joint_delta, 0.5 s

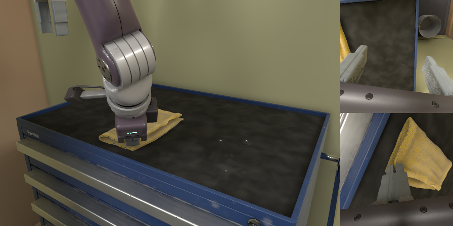R joints 30 33 69 61 68 38 -61, 434 -257 27, 31 49 -82, 43 70 58, 2. L joints -24 29 5 109 0 38 24, 413 29 227, 0 0 -100, 0 100 0, 94. Torso joints 926. Camera 167 -679 274, 61 70 -36, 75 -66 -1

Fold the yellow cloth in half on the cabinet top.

R499501498499499500502528
